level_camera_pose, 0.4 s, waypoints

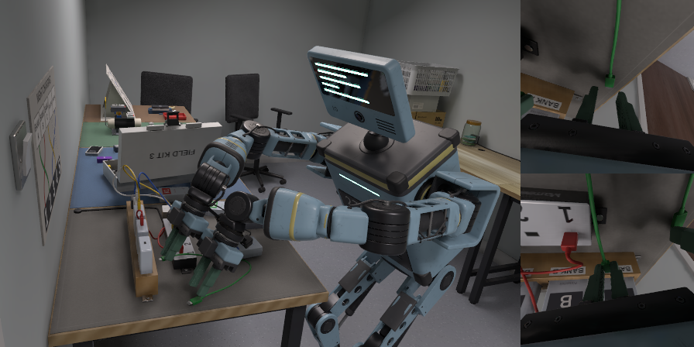R -175 564 877, -41 86 -29, 60 2 -80, 11. L -86 588 790, -42 86 -28, 57 1 -82, 30. Base. Camera 630, 3 35 93, 100 -9 0
R456641469459586471560502420011 L478647447458586472557501418030 B500500500

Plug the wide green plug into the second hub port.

R456641469459586471560502420000 L478652447463586466568501427030
